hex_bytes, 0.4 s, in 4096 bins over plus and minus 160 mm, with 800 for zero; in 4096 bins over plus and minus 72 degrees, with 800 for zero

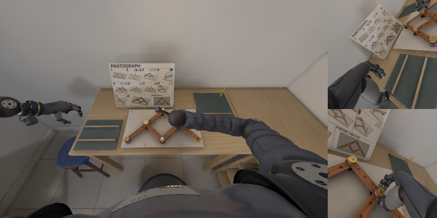R 90 571 335, 0 100 -1, 48 1 88, 22, tips 14 29 123, 24 66 125, 6 65 124, -10 41 56, -22 41 51. L -475 489 311, 0 100 0, -56 0 -83, 41, tips 15 -19 124, 24 -75 125, 6 -75 125, -10 -40 65, -21 -39 59. Base. Head -9 53. Camera 640, 0 80 61, 100 0 0

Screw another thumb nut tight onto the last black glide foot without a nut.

80B7FA7FF803806909B888047EF801801811800800812802800800800800800800800800800800800800918800800800800800800800800800800800800800800800800800800800800
